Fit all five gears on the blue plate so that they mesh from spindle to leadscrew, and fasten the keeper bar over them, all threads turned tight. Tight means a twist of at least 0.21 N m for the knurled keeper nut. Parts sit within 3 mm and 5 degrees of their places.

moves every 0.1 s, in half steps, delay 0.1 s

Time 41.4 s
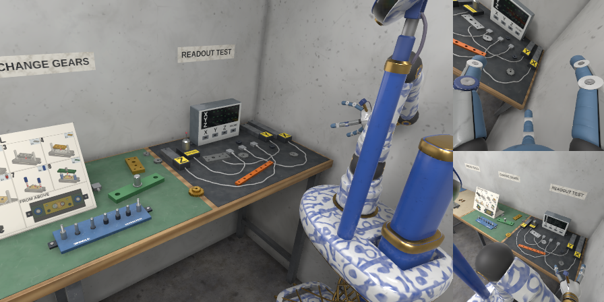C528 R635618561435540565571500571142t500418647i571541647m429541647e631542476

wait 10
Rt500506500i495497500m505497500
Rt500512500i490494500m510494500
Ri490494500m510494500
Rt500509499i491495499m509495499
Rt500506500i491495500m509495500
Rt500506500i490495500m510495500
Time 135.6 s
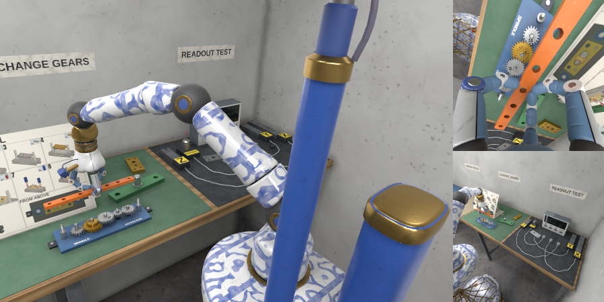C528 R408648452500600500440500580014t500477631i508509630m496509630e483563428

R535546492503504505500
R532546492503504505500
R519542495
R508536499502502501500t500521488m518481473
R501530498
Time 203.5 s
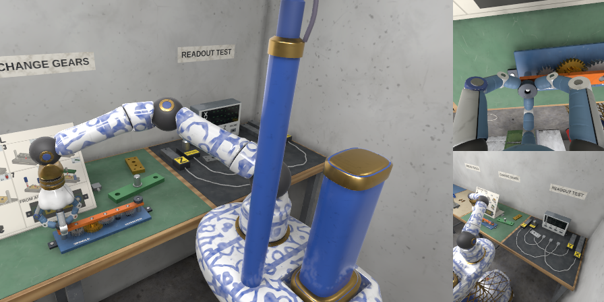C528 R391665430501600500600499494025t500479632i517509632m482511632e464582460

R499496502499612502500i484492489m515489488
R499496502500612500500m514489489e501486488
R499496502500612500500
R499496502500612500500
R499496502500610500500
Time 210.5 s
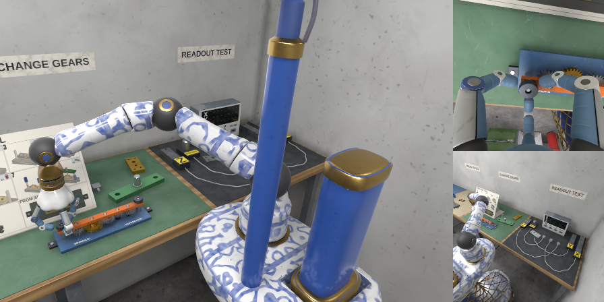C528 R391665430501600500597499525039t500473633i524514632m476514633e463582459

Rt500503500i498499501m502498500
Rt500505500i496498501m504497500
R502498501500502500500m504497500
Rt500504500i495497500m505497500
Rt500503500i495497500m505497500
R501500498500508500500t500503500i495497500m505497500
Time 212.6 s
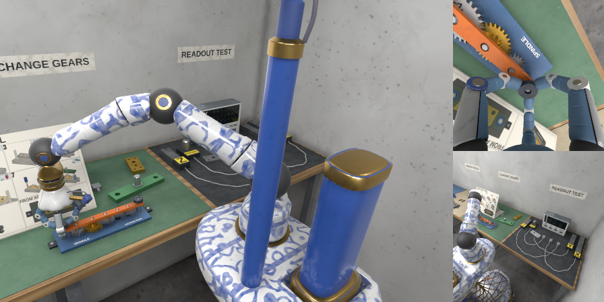C528 R391665430501600501435501424023t500480632i517509632m484510632e464572448

R500496503500612500500
R500496503500612500500e501490483
R502496501500612500500
R502496501500612500500
R502496501500612500500i482493488m515488488
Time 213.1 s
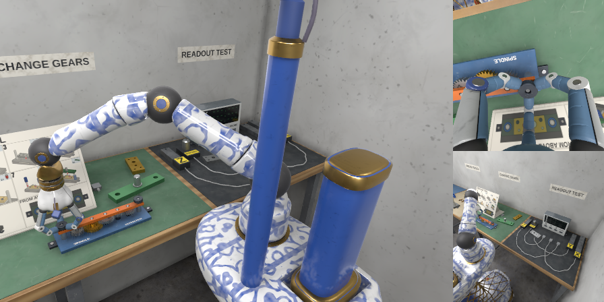C528 R391665430501600500401501515023t500480632i517509632m484510632e464569442

R502496501500612500500
R502496501500612500500
R502496501502610501500
R503496500502610501500
R503496500500612500500
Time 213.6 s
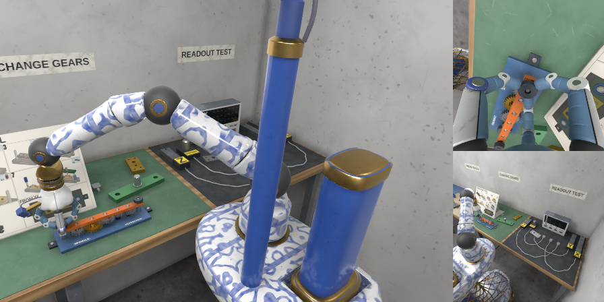C528 R391665430501600501460500592023t500480632i516509632m483509632e464567435

R501496498500612500500
R501496498500612500500
R501494498502612501500e502496481
R501494498502612501500
R501496498500610500500
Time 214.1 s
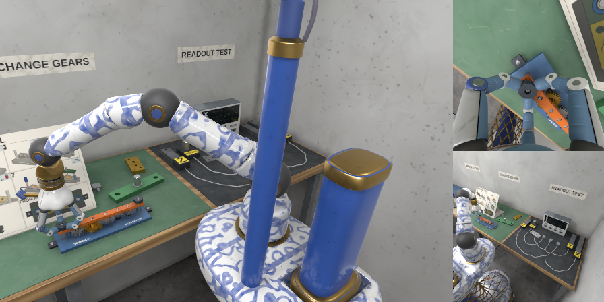C528 R391665431501600501557499582023t500480632i516509632m483509632e464567429

R500496497500610500500
R500496497500604500500
R498494499502568501500e501500473
hold
Rm517488487
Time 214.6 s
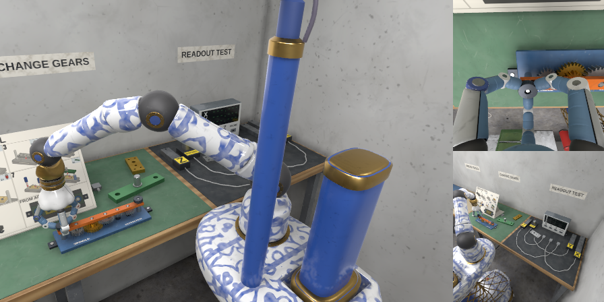C528 R391665431501600500600499509023t500480632i516510632m483509632e464567423

hold
Rt500508495i487493491m513491490
Rt500503498i495497497m505496497
R498496499500492500500t500499500i500500501m500500501e499502492
R498496499500454500500t500499500i501501500m499500500e499500494
R500498497500414500500t500498499i501501499m499500499
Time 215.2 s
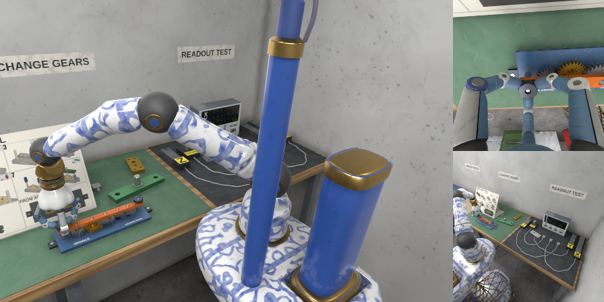C528 R391665430501600501599499511026t500479632i517511634m481510634e464567421

R500500500500394500500t500497500i501500499m498501499
R500500500500390500500t500494500i505501498m496503499
R500500500500390500500i507502499m495504500
R502500501500392500500m496503500
R502500501500392500500i503501501m498502500
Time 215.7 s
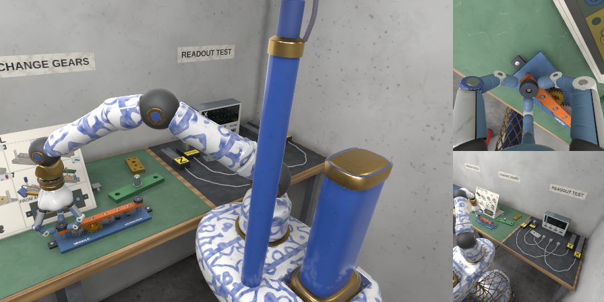C528 R391665430501600501548499587037t500473632i523513632m477513633e464566426

R500500500500392500500
R500500500500392500500
R500500500500392500500i499500500
R502500501500392500500
R500500500500392500500
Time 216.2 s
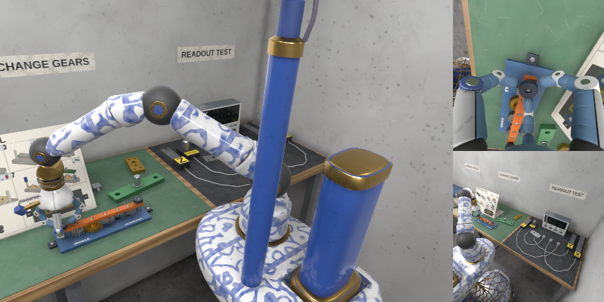C528 R391665430501600501454500589040t500472632i524514633m476514633e464566432

R500500500500392500500
R500500500500398500500
R502500501500434500500
hold
hold
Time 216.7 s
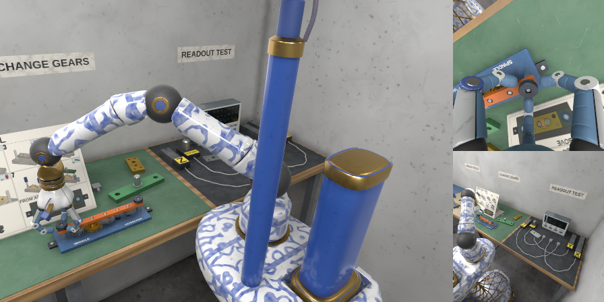C528 R391665430500600501405500531040t500472632i524514633m476514633e464567438

hold
R500500500t500505501i495497500m504497500
hold
Rm504497500
Rt500503500i495497500m505498500
R500500500501502498500t500503500i495497500m505498500
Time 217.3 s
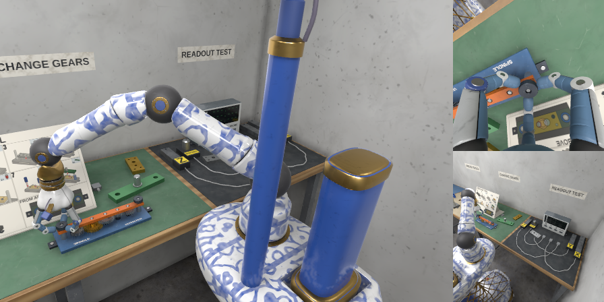C528 R391665430500600500405500531030t500477633i519512633m480511633e464567438

Rt500503500i495497500m505498500
Rt500499499i499499499m501499499
R502500501499508502500t500507495i489493492m511493492
R498500503499544502500t500515490i479488482m520488483
R494498508500582500500t500520486i473485475m526485476
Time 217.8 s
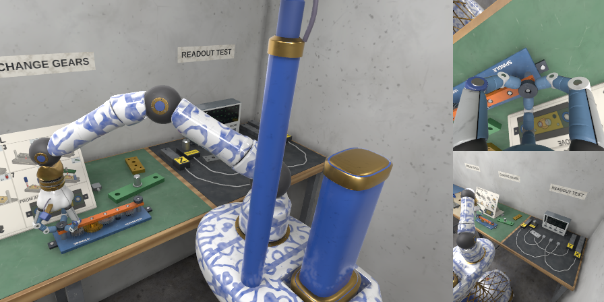C528 R391665430501600501407500537024t500479632i517509633m483510632e464568438

R494496511500600500500m524486478
R493496515500604500500i475487477m524487479
R498496516500606500500i475487478e501498488
R502496514502606501500m524488480e504492488
R504496514502606501500
